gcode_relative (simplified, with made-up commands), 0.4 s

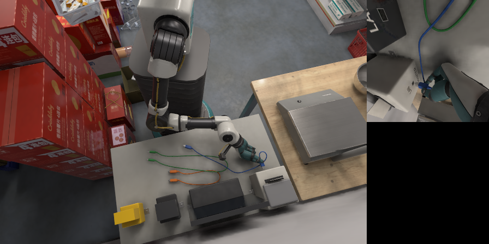R 447 -431 897, 94 -33 -3, -3 1 -100, 1, tips 17 36 124, 16 60 125, 7 45 62, -10 43 56, -22 42 51. Base. Camera 150 -656 1844, -8 36 -93, 99 15 -3

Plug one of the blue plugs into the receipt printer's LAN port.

G91 G1 X1.5 Y-3.5 Z-1.1 A-1.4 B1.6 C0.5 S0.0
